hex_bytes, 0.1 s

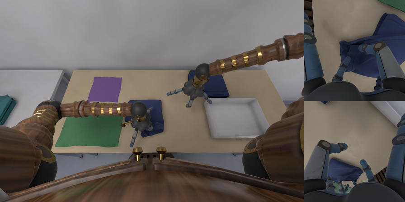R 255 754 412, -1 100 -1, -22 -1 -98, 66, tips 0 -43 179, 146 0 158, 0 43 179, -144 0 159. L -65 836 241, 0 100 0, -89 0 45, 44, tips 0 32 179, 145 0 158, 0 -31 179, -147 0 157. Base. Camera 1704, 0 88 47, 100 0 0

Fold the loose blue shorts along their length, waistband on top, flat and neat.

800800800800800800A908008008008008008008008008008008008007FE7FC823800800800C67800800800800800800800800800800800800800800800
